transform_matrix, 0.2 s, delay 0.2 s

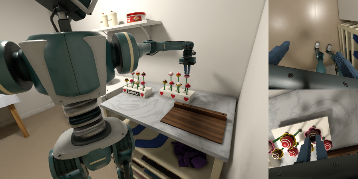R 237 -779 222, 6 -12 -99, -89 -45 0, 13. L 473 319 268, 0 0 -100, 0 -100 0, 110. Base. Camera -513 -33 508, 87 -32 -38, -38 -92 -8
right matrix: 0.451 -0.891 0.056 0.237 -0.883 -0.454 -0.117 -0.779 0.129 0.004 -0.992 0.222; gripper: 0.013
left matrix: 1.000 0.001 0.001 0.473 0.001 -1.000 -0.003 0.319 0.001 0.003 -1.000 0.268; gripper: 0.110
base: 0.000 0.000 0.000

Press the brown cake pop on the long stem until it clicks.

right matrix: 0.449 -0.892 0.057 0.236 -0.885 -0.452 -0.109 -0.782 0.123 -0.002 -0.992 0.219
left matrix: 1.000 0.001 0.000 0.473 0.001 -1.000 0.000 0.317 0.000 0.000 -1.000 0.269
